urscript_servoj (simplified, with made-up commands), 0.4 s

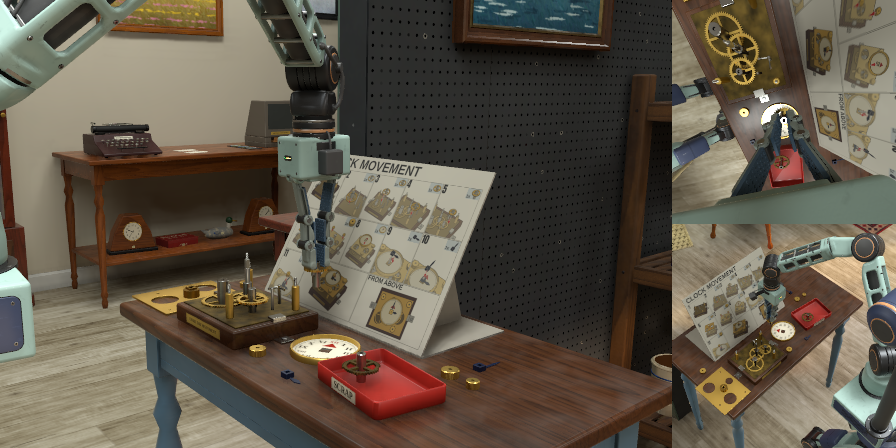R joints 31 47 55 98 -45 58 -55, 541 62 138, 2 0 -100, 100 8 2, 11. Torso joints 331. Base. Camera -32 -847 395, 55 81 -19, 83 -56 1
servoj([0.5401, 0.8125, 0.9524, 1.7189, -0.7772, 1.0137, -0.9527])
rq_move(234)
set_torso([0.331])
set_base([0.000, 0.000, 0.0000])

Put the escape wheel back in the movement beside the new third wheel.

servoj([0.4339, 0.7708, 0.9898, 1.7693, -0.7515, 1.0181, -0.8042])
rq_move(240)
